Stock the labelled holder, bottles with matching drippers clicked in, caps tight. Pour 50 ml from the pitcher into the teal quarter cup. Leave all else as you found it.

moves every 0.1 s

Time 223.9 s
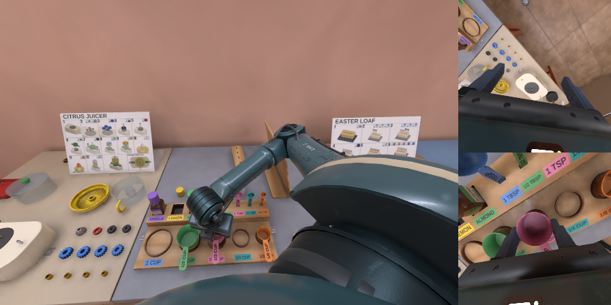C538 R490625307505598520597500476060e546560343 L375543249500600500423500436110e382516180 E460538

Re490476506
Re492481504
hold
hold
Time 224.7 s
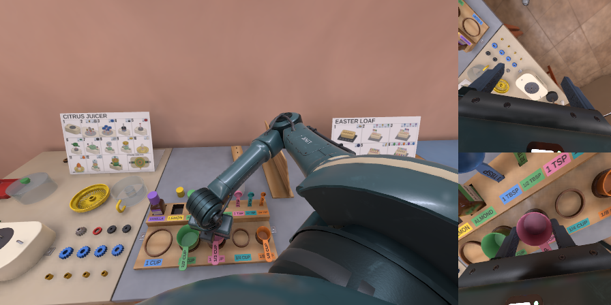C538 R490626307505598520597500476060e542554344 L375543249500600500423500436110e382516180 E460538

R500505499
R500504500
R500504500
R500505500
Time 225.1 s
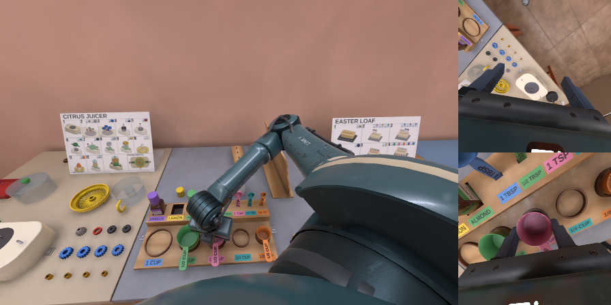C538 R490629307505598520597500476060e542555344 L375543249500600500423500436110e382516180 E460538

R500506500
R501506500
R501506500
R500505500
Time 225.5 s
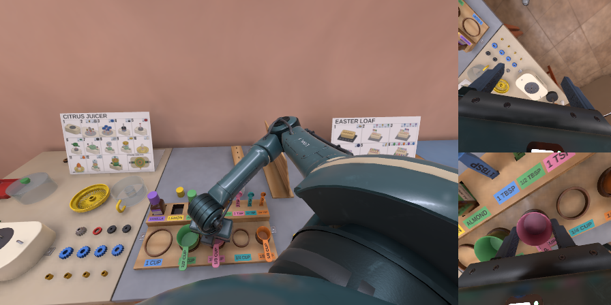C538 R490631307505598520597500476060e542556344 L375543249500600500423500436110e382516180 E460538

R500500500
hold
hold
hold
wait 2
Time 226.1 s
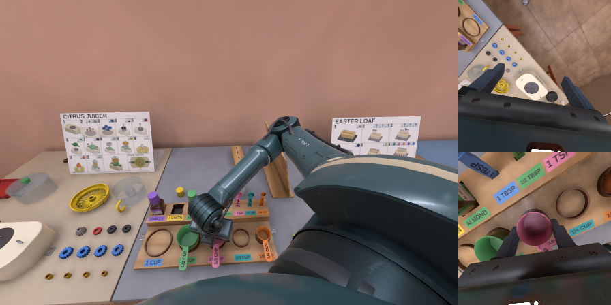C538 R490631307505598520597500476060e542556343 L375543249500600500423500436110e382516180 E460538

R499500500500500500511
hold
hold
hold
hold
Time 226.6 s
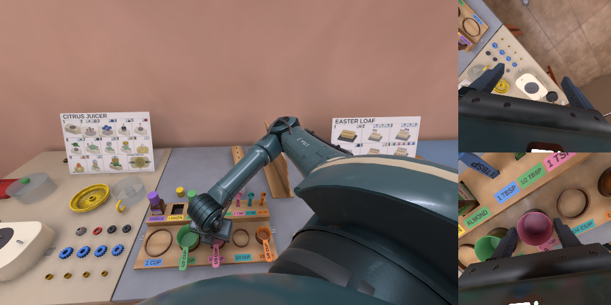C538 R490631307505598520597500476071e542556343 L375543249500600500423500436110e382516180 E460538

R500492500
R500481499
R499465498496500500500
R499453497491500502500
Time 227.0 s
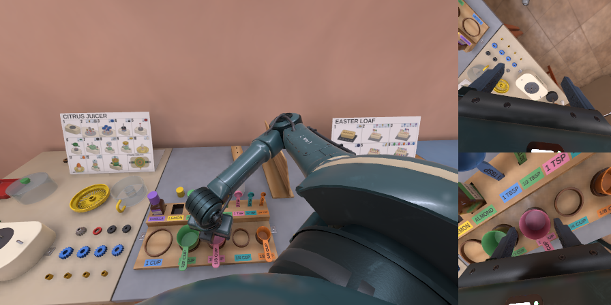C538 R490623306505598518597500476071e543553344 L375543249500600500423500436110e382516180 E460538

R499449497488500503500
R499453497488500503500e523474500
R499464498491500502500
R499476499495500501500
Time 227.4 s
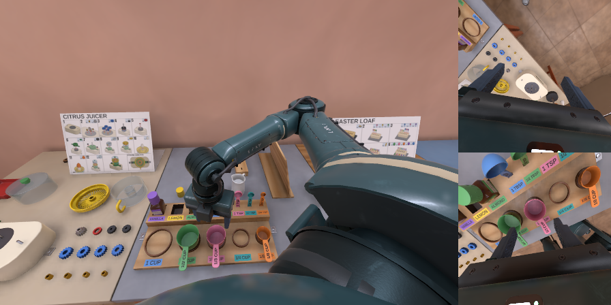C538 R489603305500600502597500476071e552543344 L375543249500600500423500436110e382516180 E460538

R500488499
R500496500
hold
hold
R500500500 B498502500
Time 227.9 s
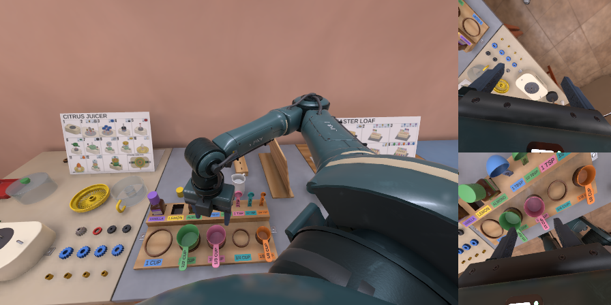C538 R489600305500600500597500476071e553541344 L375543249500600500423500436110e382516180 E460538

B491507501
B481515502
B474521503
B473521503
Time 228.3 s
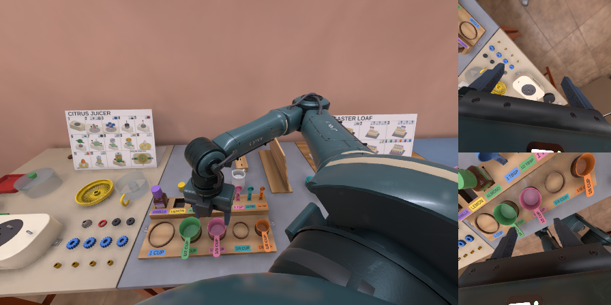C538 R489600305500600500597500476071e553541344 L375543249500600500423500436110e382516180 E460538

B480516502
hold
hold
hold
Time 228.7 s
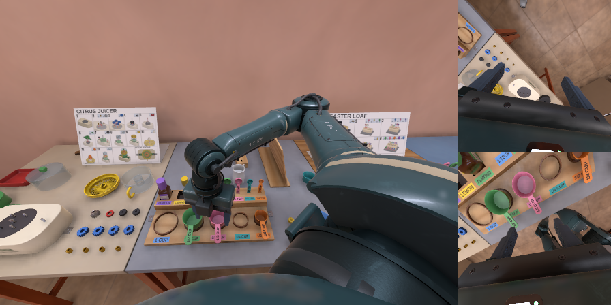C538 R489600305500600501597500476071e553541344 L375543249500600500423500436110e382516180 E460538

hold
hold
hold
hold
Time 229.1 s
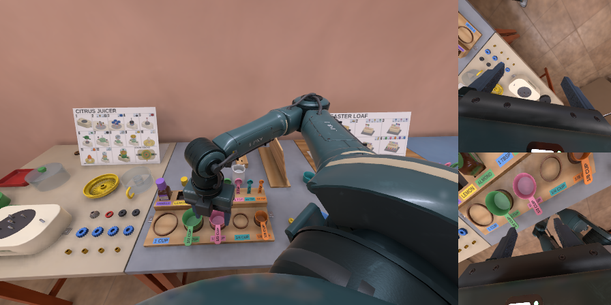C538 R489600305500600500597500476071e553541344 L375543249500600500423500436110e382516180 E460538

hold
hold
R501499501500500500504
R503495505
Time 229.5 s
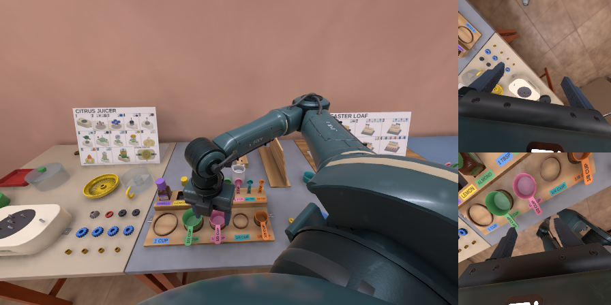C538 R490600305500600500597500476075e553541344 L375543249500600500423500436110e382516180 E460538

R507489511
R515481520500499500500
R522474529
R530470536500499500500
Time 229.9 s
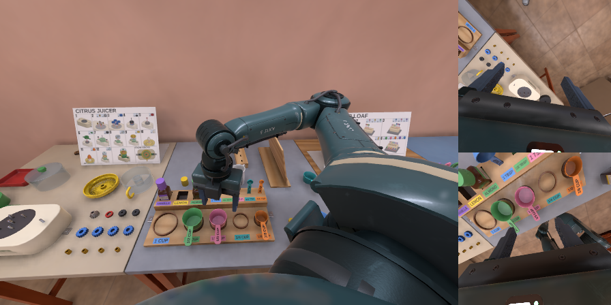C538 R495592313500600500597500477075e565538341 L375543249500600500423500436110e382516180 E460538

R537469541501498500500
R542472543501497499500
R546476543500497499500
R549480542
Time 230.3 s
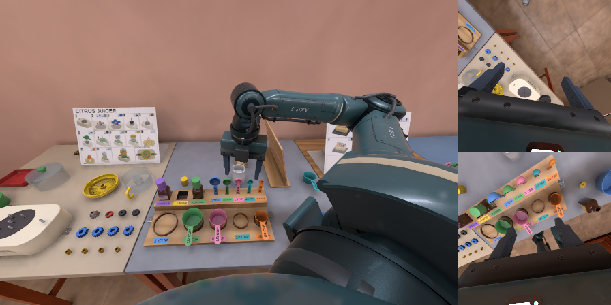C538 R513580330500600500598500480075e587538330 L375543249500600500423500436110e382516180 E460538

R551483541500498500500
R553487540501497499500
R554490539501496499500
R555493538501496499500
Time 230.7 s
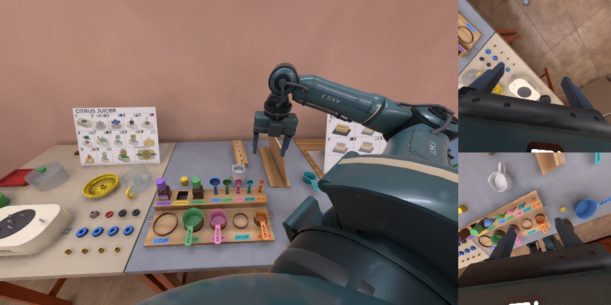C538 R535574347499600500599501484075e601540317 L375543249500600500423500436110e382516180 E460538

R557496537501497499500e517506478
R558500535500497499500e513508481 Le500500501
R558504534500497499500
R559509532501497499500
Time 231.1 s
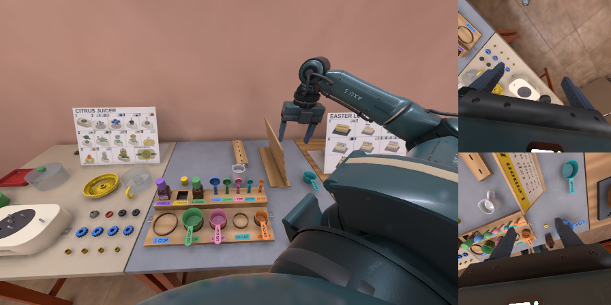C538 R559573362499600500599501489075e607542309 L375542249500600500423500436110e382516180 E460538

R559516529501497499500
R557524525501497499500
R554534521500497499500e505503490
R545546514500497499500e504504491
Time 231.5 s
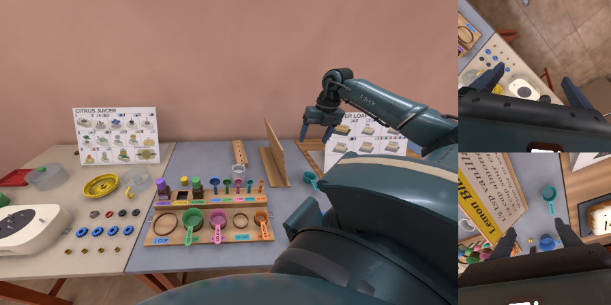C538 R583583372499600500600501494075e610543304 L375542249500600500423500436110e382516180 E460538

R535555509501497499500e504504491
R523559504e502501496
R515559501501498499500e500502500
R507552499
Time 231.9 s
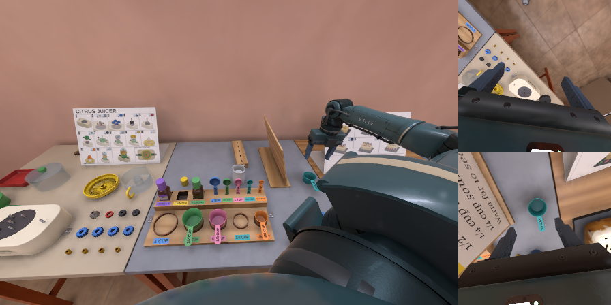C538 R595607374499600500600501497075e611544302 L375543249500600500423500436110e382516180 E460538

R503543499
R501530500
R500519500500499500500
R500509500
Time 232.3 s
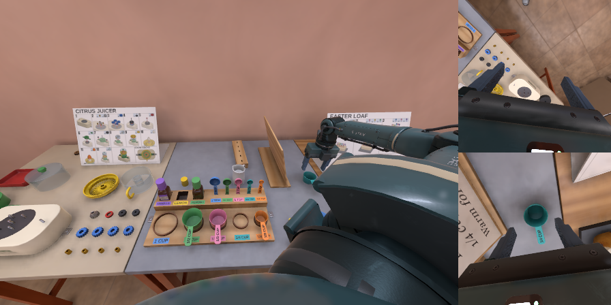C538 R595621374500600500600500498075e610544304 L375543249500600500423500436110e382516180 E460538

R500503500
hold
hold
R501508501
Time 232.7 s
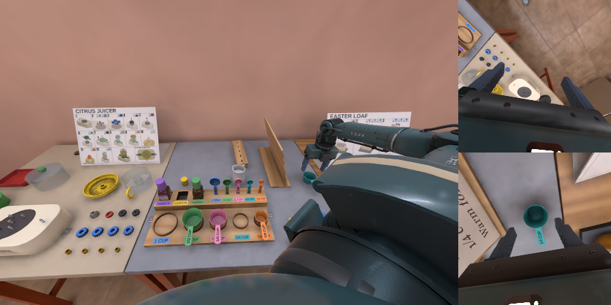C538 R595622374500600500600500498075e610544304 L375543249500600500423500436110e382516180 E460538

R502516502500501500500
R502524502
R501527502500501500500
R501523501
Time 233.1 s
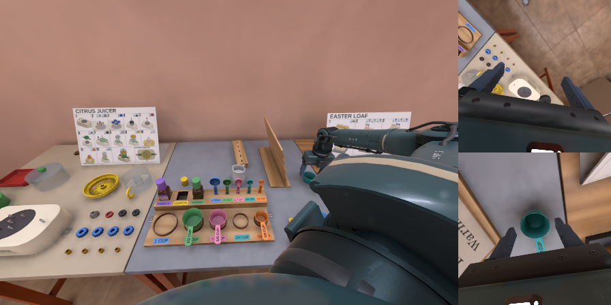C538 R596632375500600500600500497075e608544308 L375543249500600500423500436110e382516180 E460538

R500515500
R500507500
hold
R500500500
hold
R500500500500500500460
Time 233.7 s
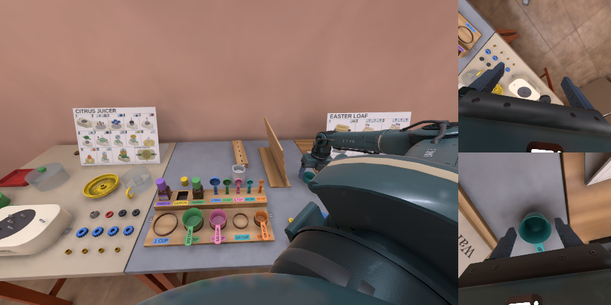C538 R596635375500600500600500497075e607544310 L375543249500600500423500436110e382516180 E460538

R500500500500500500460
R500500500500500500460
R500500500500500500460
R500500500500500500490
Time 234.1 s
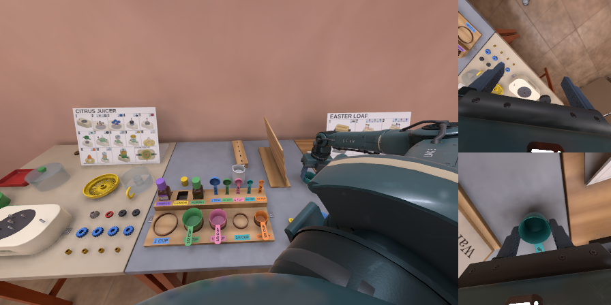C538 R596635375500600500600500497056e607544310 L375543249500600500423500436110e382516180 E460538

R500500500500500500490
R500498500500500500490
R500491500
R500481500e506503490
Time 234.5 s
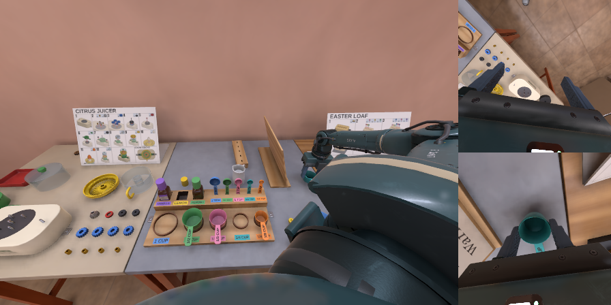C538 R596633375500600500600500497056e607544309 L375543249500600500423500436110e382516180 E460538

R499466500e509503485
R499453500e509503485
R498441499
R496434498500499499500
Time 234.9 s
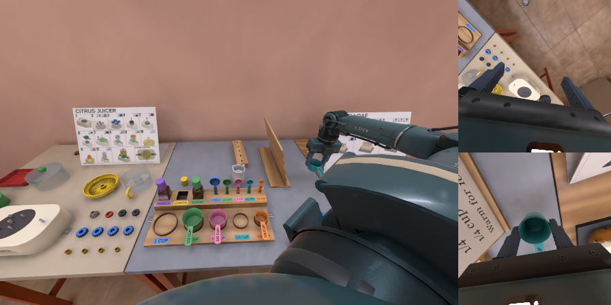C538 R595611375500600501600500497056e611544302 L375543249500600500423500436110e382516180 E460538

R492431496
R488433493e501500498
R479438487499499500500e500502500
R469444481
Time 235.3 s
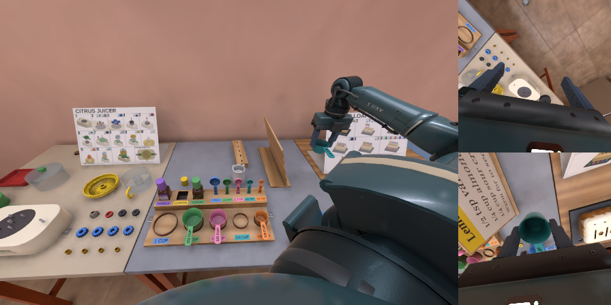C538 R589584371500600501600500498056e612544300 L375543249500600500423500436110e382516180 E460538

R457456474499499500500e500492502
R447470469e500484501 Le500500500
R442486465499499500500e499485501
R440498463499498501500e497494506
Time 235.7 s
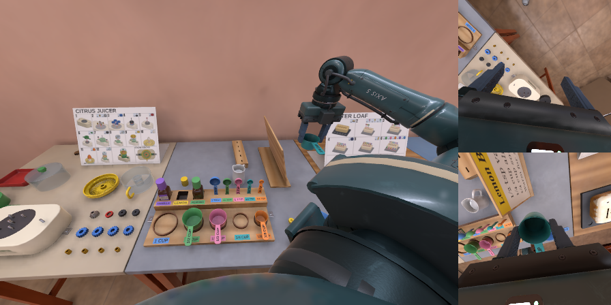C538 R567573357501600501600499499056e612540301 L375543249500600500423500436110e382516180 E460538

R439508463
R440516463
R442523464498499501500
R444528465
